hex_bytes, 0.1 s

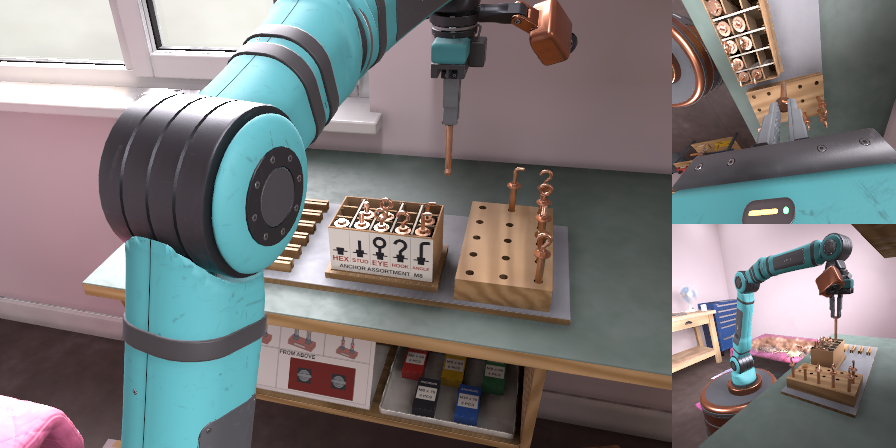R 153 350 865, 0 100 0, 30 0 95, 12. Base. Camera 613, -3 53 85, 100 6 0

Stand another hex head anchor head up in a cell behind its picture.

914790803800800800FF3800800800
